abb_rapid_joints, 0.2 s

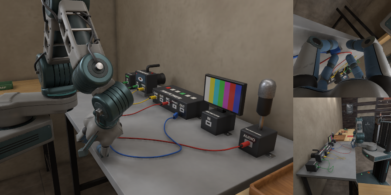R joints 40 69 31 119 -24 73 -148, 196 -276 37, 34 62 -71, 36 61 70, 34, tips 0 -26 158, 26 0 158, 0 27 157, -26 0 157. Torso joints 531. Base. Camera -237 -788 391, 76 57 -31, 60 -80 0
MoveAbsJ [40.0,68.6,31.5,118.6,-24.3,72.8,-148.4], vmax, fine, tool0;
g_MoveTo 33.8;
Set_thumb [0.0,-26.3,157.7];
Set_index [26.2,0.0,157.7];
Set_middle [0.0,26.5,157.0];
Set_ring [-26.0,0.0,156.9];
Set_torso [531.4];
Set_base [0.0,0.0,0.0];

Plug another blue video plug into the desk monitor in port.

MoveAbsJ [39.6,66.9,33.0,117.4,-24.6,73.2,-146.2], vmax, fine, tool0;
g_MoveTo 34.1;
Set_thumb [0.0,-26.9,157.6];
Set_index [27.0,0.0,157.2];
Set_middle [0.0,26.0,156.7];
Set_ring [-26.2,0.0,157.3];
Set_base [-0.1,0.0,0.0];
